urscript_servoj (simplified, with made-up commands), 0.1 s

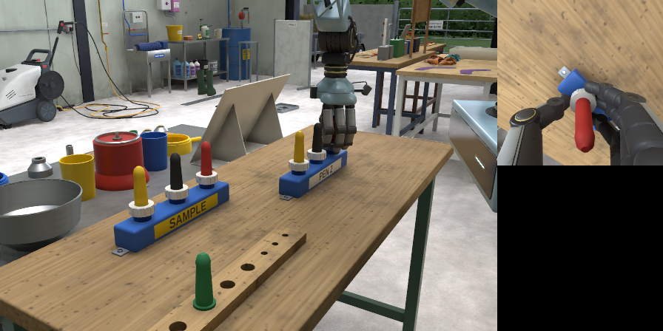R joints 11 50 -53 119 60 44 145, 406 -444 76, 0 0 -100, -38 93 0, 40, tips 0 -28 175, 30 16 175, 0 36 179, -30 18 176. Torso joints 565. Base. Camera 349 837 425, 21 -93 -31, -98 -22 0
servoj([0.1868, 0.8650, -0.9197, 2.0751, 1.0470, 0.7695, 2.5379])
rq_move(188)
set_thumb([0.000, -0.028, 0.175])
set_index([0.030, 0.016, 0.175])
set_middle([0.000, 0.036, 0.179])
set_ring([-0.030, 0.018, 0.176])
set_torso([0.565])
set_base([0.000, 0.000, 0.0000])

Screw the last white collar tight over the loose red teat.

servoj([0.1858, 0.8655, -0.9212, 2.0787, 1.0497, 0.7706, 2.5468])
rq_move(186)
set_middle([0.000, 0.037, 0.179])
set_ring([-0.030, 0.019, 0.176])
set_base([0.000, 0.000, 0.0001])
